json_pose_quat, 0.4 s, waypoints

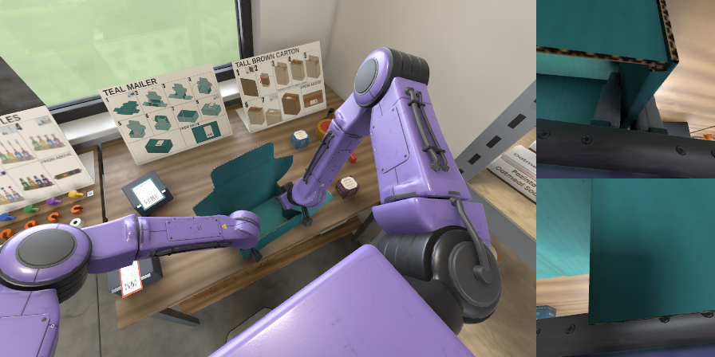R 447 -308 21, 52 4 -86, -7 100 0, 6. L 426 -86 43, 47 9 -88, -4 100 8, 16. Base. Head -32 54. Camera 110 -38 744, 50 -31 -81, -53 -85 0
{"right": {"position": [0.447, -0.308, 0.021], "rotation": [0.268, -0.036, 0.963, 0.011], "gripper": 0.006}, "left": {"position": [0.426, -0.086, 0.043], "rotation": [0.241, -0.008, 0.969, 0.045], "gripper": 0.016}, "base": [0.000, 0.000, 0.000], "head": [-0.558, 0.949]}

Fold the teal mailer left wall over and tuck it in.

{"right": {"position": [0.446, -0.307, 0.014], "rotation": [0.260, -0.041, 0.965, 0.013], "gripper": 0.000}, "left": {"position": [0.427, -0.085, 0.033], "rotation": [0.242, -0.008, 0.969, 0.044], "gripper": 0.014}}
